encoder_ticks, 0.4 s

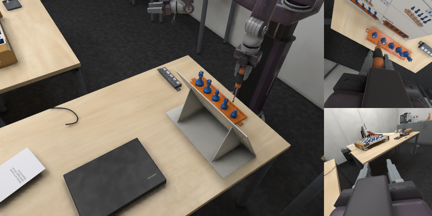R joints 36 56 60 79 1 -100 0, 417 -456 254, 79 -60 -9, -61 -80 0, 50. L joints 12 29 36 102 0 14 8, 384 256 254, -1 0 -100, 35 -94 0, 31. Torso joints 875. Base. Camera 1100 761 942, -36 -56 -75, -85 53 0
2463,2686,2730,2948,2057,912,2052,50,2184,2373,2462,3205,2048,2204,2145,31,875,0,0,2048

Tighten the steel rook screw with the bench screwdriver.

2463,2686,2730,2948,2057,912,2052,50,2158,2356,2468,3218,2044,2200,2698,29,875,0,0,2048
